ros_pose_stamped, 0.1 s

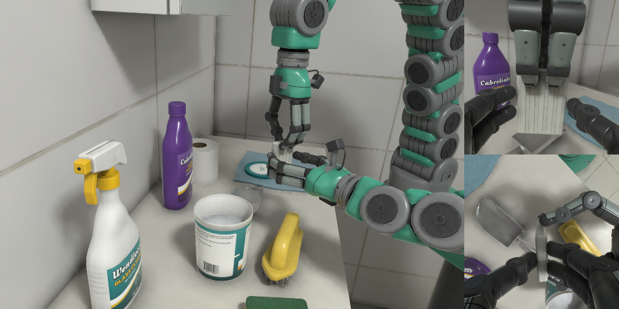R 581 -149 209, 0 0 -100, -21 98 0, 6, tips 0 -12 145, 12 11 147, -12 11 146. L 576 -136 171, 21 -98 -1, -98 -21 0, 53, tips 0 35 146, 12 -35 147, -12 -35 147. Camera 936 410 442, -37 -85 -38, -92 38 5
right_pose: {position: {x: 0.5805, y: -0.1492, z: 0.2089}, orientation: {x: -0.105, y: 0.995, z: 0.001, w: 0.001}}
right_gripper: {position: 0.0058}
right_thumb: {thumb_x: 0.0000, thumb_y: -0.0116, thumb_z: 0.1450}
right_index: {index_x: 0.0115, index_y: 0.0113, index_z: 0.1466}
right_middle: {middle_x: -0.0115, middle_y: 0.0112, middle_z: 0.1463}
left_pose: {position: {x: 0.5762, y: -0.1358, z: 0.1706}, orientation: {x: 0.554, y: -0.445, z: 0.546, w: 0.443}}
left_gripper: {position: 0.0529}
left_thumb: {thumb_x: 0.0000, thumb_y: 0.0351, thumb_z: 0.1456}
left_index: {index_x: 0.0115, index_y: -0.0349, index_z: 0.1467}
left_middle: {middle_x: -0.0115, middle_y: -0.0348, middle_z: 0.1468}

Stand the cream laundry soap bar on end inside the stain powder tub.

right_pose: {position: {x: 0.5805, y: -0.1493, z: 0.2092}, orientation: {x: -0.104, y: 0.995, z: 0.000, w: 0.001}}
right_gripper: {position: 0.0000}
right_thumb: {thumb_x: 0.0000, thumb_y: 0.0022, thumb_z: 0.1389}
right_index: {index_x: 0.0115, index_y: -0.0006, index_z: 0.1416}
right_middle: {middle_x: -0.0115, middle_y: 0.0004, middle_z: 0.1422}
left_pose: {position: {x: 0.5727, y: -0.1180, z: 0.1711}, orientation: {x: 0.574, y: -0.449, z: 0.536, w: 0.426}}
left_gripper: {position: 0.0584}
left_thumb: {thumb_x: 0.0000, thumb_y: 0.0396, thumb_z: 0.1456}
left_index: {index_x: 0.0115, index_y: -0.0394, index_z: 0.1467}
left_middle: {middle_x: -0.0115, middle_y: -0.0392, middle_z: 0.1468}
